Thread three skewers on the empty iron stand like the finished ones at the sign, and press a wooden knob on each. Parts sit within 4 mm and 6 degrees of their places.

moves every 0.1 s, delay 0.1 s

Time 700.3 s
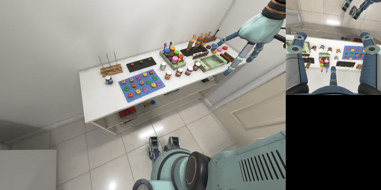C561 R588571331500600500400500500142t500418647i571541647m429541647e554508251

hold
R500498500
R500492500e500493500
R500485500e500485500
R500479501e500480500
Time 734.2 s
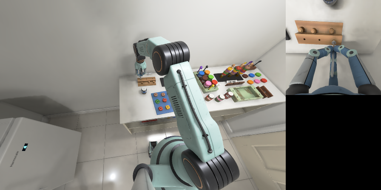C560 R495658394500600500407500537002t500492647i508505647m492505647e524555322

R498498497t500505498i493496496m506497497
R498496496m506497497
R499494498t500505497
R499493500
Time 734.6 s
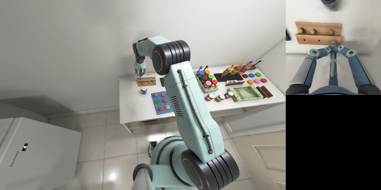C560 R495656393500600500407500537001t500492647i507504647m492504647e524554321

R500493500m507497496
R500495500
Rm507496496
R500499500i493495496
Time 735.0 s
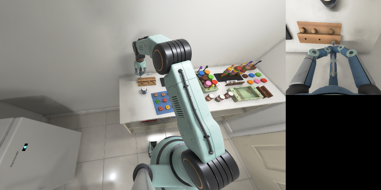C560 R495654393500600500407500537001t500492646i507504647m492504647e524552321

hold
hold
R500494500t500506497i493495495
R501487500m508497495
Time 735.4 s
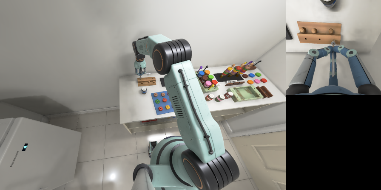C560 R495654393500600500407500537001t500492646i507504647m492504647e524552321

R508482500i492495495
R519482500
R534487500m508496496
R547493500
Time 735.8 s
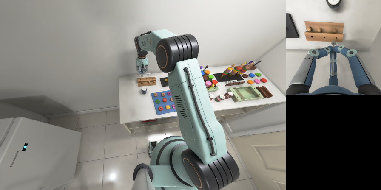C560 R500647393500600500407500537000t500492646i507504647m493504646e527548319

R553497500
R554499500
R554501500
R553500500
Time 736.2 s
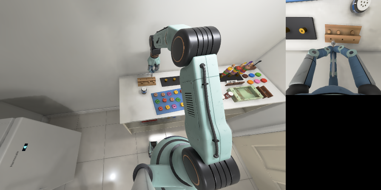C560 R523646393500600500407500537000t500492646i507504647m493504646e537542318

R553500500
R554500500
R554500500499500500500
R553500500
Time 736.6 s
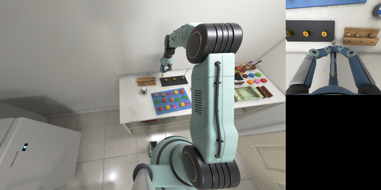C560 R546646393500600500407500537000t500492646i507504647m493504646e549539318

R549501500
R544501500
R536500500
R527499501
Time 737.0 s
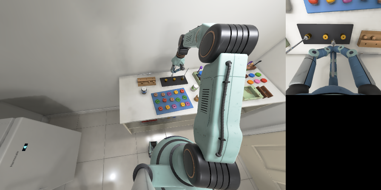C560 R567646393499600499407499537000t500492646i507504647m493504646e559540318

R517500501
R509500500
R504500500
hold
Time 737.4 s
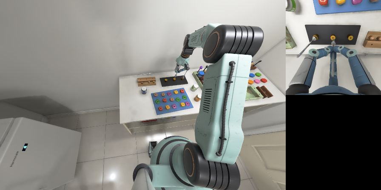C560 R573646393499600499407500537000t500492646i507504647m493504646e563541318

hold
hold
hold
R500501500
R500503500
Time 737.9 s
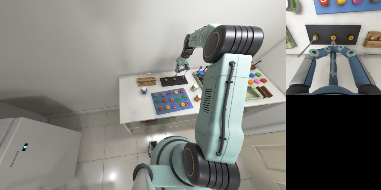C560 R573646393500600499407500537000t500492646i507504647m493504646e563541318

R501505500
R501506500
R500506500
R500505500
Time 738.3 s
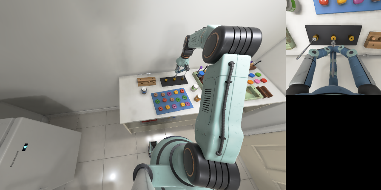C560 R574648393500600499407500537000t500492646i507504647m493504646e563542319

R500504500
R500504500
R500503500
R500503500
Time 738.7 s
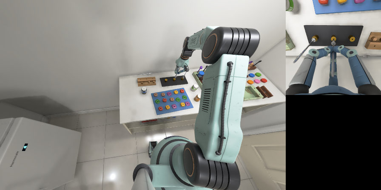C560 R574650393500600499407500537000t500492646i507504647m493504646e563543319

R500504499
R500505499
R500505500
R500506500t500507497i493494496
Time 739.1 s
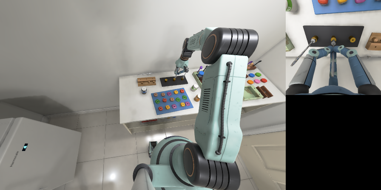C560 R574652393500600499407500537000t500492646i507504647m493504646e564543320

R499506500
R499506499
R500505499
R500505500
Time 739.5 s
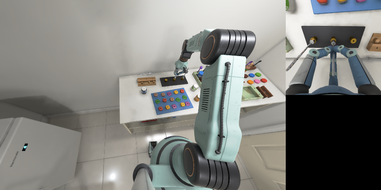C560 R573654393500600499407500537000t500492647i507504647m493504646e563544320

R500504500
R500502500
hold
hold
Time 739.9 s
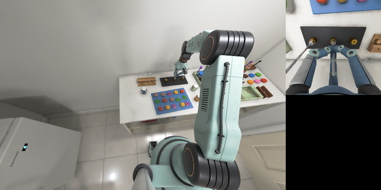C560 R574656393500600499407500537000t500492647i507504647m493504646e564545321

Rt500503498i496497497m504498498
Rt500501500i499500500m501500500
Rt500498500i502501500m498501500
Rt500496500i504502500m496502500
Rt500489499i510505499m491505499
Rt500488500i511506500m490506500
Ri508505500m493504500
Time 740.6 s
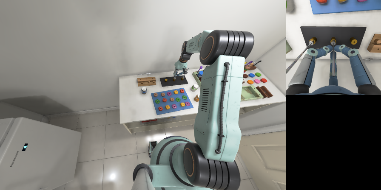C560 R574656393500600499407500537010t500487647i511506647m489506646e564545321

Rt500496500
Ri501501500
hold
hold
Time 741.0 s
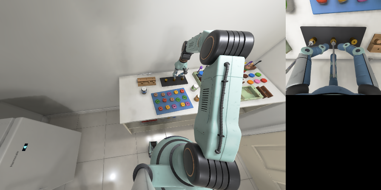C560 R574656393500600499407500537027t500478646i519511647m482510646e564545321

hold
R500495500
R500486500
R500474500501500500500
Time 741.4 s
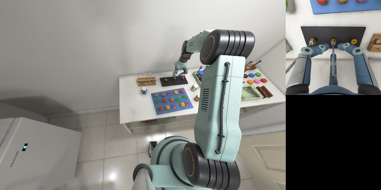C560 R574654393500600499407500537027t500478646i519511647m482510646e564545321

R499465500501501500500
R497459500502506501500
R492456501503513502500
R482469505504517503500
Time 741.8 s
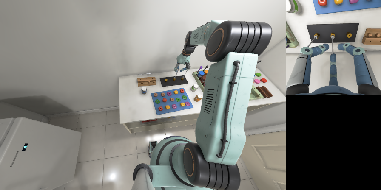C560 R573639393499600502410498543027t500478646i519511647m482510646e563537316

R469493509505518503500
R462513511505518503500
R460522512505519503500
R461526511506519503500
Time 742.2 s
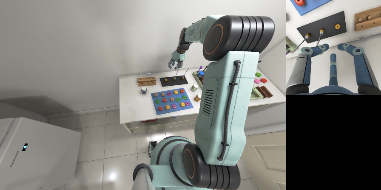C560 R559637397496599510425491565027t500478646i519511647m482510646e558534313

R462527511506519503500
R463526511506518503500
R462527511506518503500
R462526510505518503500
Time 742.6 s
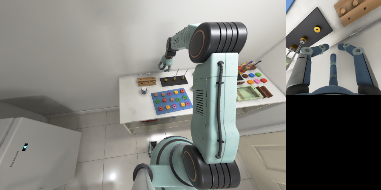C560 R543648402497598519446482582027t500478646i519511647m482510646e550538317

R462527510505519503500
R464525511506518502500
R466524510506517502500
R471520508505514502500
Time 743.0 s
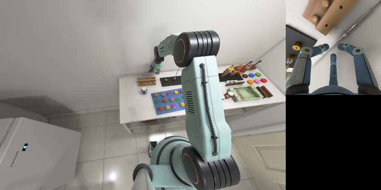C560 R527660407500596527471474592027t500478646i519511647m482510646e541546321

R477516506503511502500
R484511504502508502500
R491506503502505501500
R496503501
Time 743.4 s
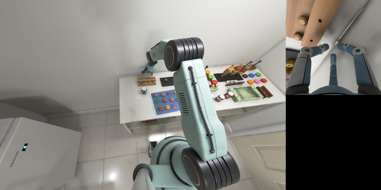C560 R518666410502595531486470594027t500478646i519511647m482510646e534552323

hold
R500500500
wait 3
Rt500502501i501500500m498501500
hold
Rt500502501
Rt500503501
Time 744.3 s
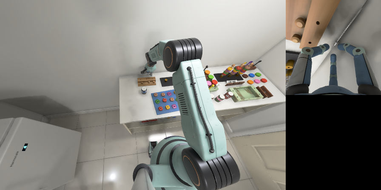C560 R517666410502595532487469594027t500479647i519511647m481511646e534553324

hold
Rt500503500
Rt500505499
Rt500505499
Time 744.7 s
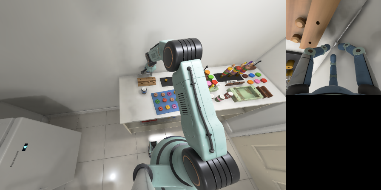C560 R517666410502595532487469594026t500482648i520511647m480512646e534553324

Rt500505499
hold
hold
R500505503
